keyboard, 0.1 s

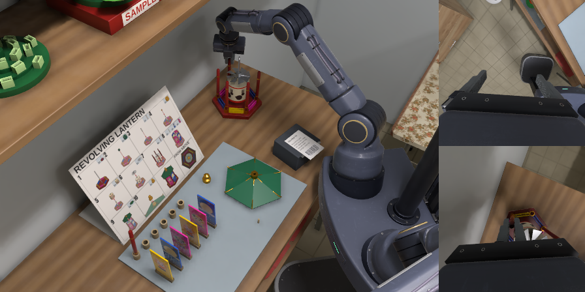R 52 1097 1373, 4 96 27, 99 0 -14, 10. L 199 883 222, 0 100 0, -15 0 99, 110. Base. Camera 1257, 1 76 65, 100 -1 0

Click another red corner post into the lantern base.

R> f3 s1 x10
